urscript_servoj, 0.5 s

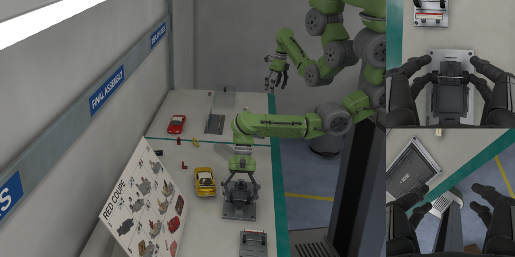R joints 78 -54 86 82 65 -147 126, 162 -474 160, 10 -1 -100, -79 -60 -7, 72, tips 18 -44 147, 18 44 146, -18 44 146, -18 -44 146. L joints -4 -17 64 47 118 107 -46, 518 280 54, 13 45 -88, 96 -28 0, 64, tips 18 40 146, 18 -40 146, -18 -41 147, -18 40 147. Torso joints 753. Base. Camera 830 1385 875, -12 -89 -44, -99 14 0
servoj([1.3659, -0.9403, 1.5080, 1.4289, 1.1371, -2.5681, 2.2041]) # right
rq_move(110) # right
set_thumb([0.018, -0.044, 0.147]) # right
set_index([0.018, 0.044, 0.146]) # right
set_middle([-0.018, 0.044, 0.146]) # right
set_ring([-0.018, -0.044, 0.146]) # right
servoj([-0.0781, -0.2930, 1.1101, 0.8261, 2.0656, 1.8666, -0.8044]) # left
rq_move(125) # left
set_thumb([0.018, 0.040, 0.146]) # left
set_index([0.018, -0.040, 0.146]) # left
set_middle([-0.018, -0.041, 0.147]) # left
set_ring([-0.018, 0.040, 0.147]) # left
set_torso([0.753])
set_base([0.000, 0.000, 0.0000])

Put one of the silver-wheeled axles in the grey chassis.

rq_move(109) # right
set_thumb([0.018, -0.044, 0.146]) # right
set_index([0.018, 0.044, 0.147]) # right
set_middle([-0.018, 0.044, 0.147]) # right
set_ring([-0.018, -0.044, 0.147]) # right
servoj([-0.0778, -0.2840, 1.0820, 0.8237, 2.0794, 1.8365, -0.7806]) # left
rq_move(118) # left
set_thumb([0.018, 0.043, 0.146]) # left
set_index([0.018, -0.043, 0.146]) # left
set_middle([-0.018, -0.040, 0.147]) # left
set_ring([-0.018, 0.039, 0.146]) # left
set_base([0.000, 0.000, -0.0006])
